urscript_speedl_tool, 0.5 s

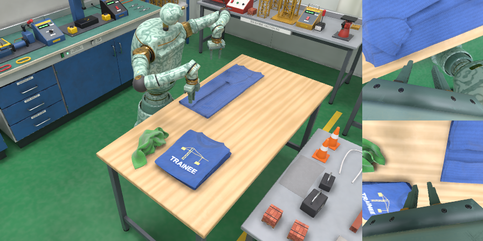R 51 1054 1427, 1 100 0, 45 0 90, 24. L 230 1053 1926, 0 100 0, -98 0 -21, 49. Base. Camera 2033, -1 65 76, 100 1 0

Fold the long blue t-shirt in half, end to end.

speedl(in_tool([-0.040, 0.095, 0.036, 0.00, 0.01, -0.07]), a=5) # right
rq_move(173) # right
speedl(in_tool([0.128, 0.148, 0.021, 0.00, 0.00, -0.18]), a=5) # left
rq_move(142) # left
set_base([0.000, 0.000, 0.000])
